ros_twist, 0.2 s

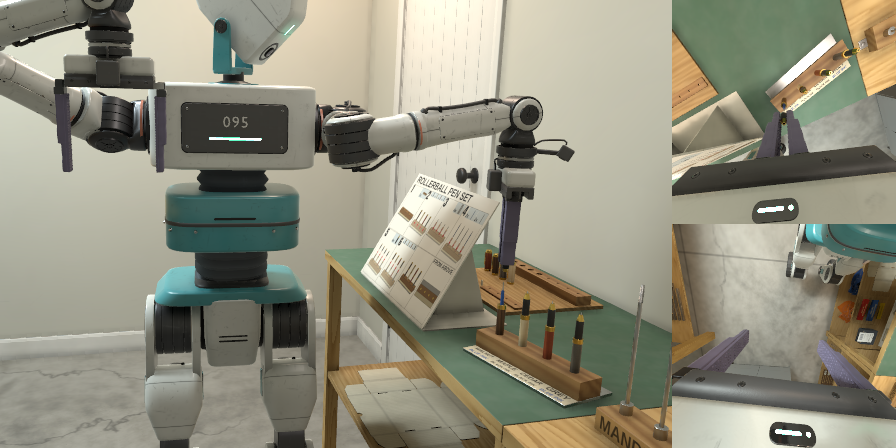R 350 -200 351, 0 0 -100, 0 100 0, 128. L 360 479 187, 0 0 -100, 96 -27 0, 11. Base. Camera 1437 -66 486, -96 20 -21, 20 98 3

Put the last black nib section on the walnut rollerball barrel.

right_twist: {linear: {x: 0.000, y: 0.000, z: 0.000}, angular: {x: 0.00, y: 0.00, z: 0.00}}
right_gripper: {position: 0.128}
left_twist: {linear: {x: 0.001, y: 0.000, z: -0.022}, angular: {x: 0.00, y: 0.00, z: 0.00}}
left_gripper: {position: 0.000}
cmd_vel: {linear: {x: 0.000, y: 0.000}, angular: {z: 0.00}}
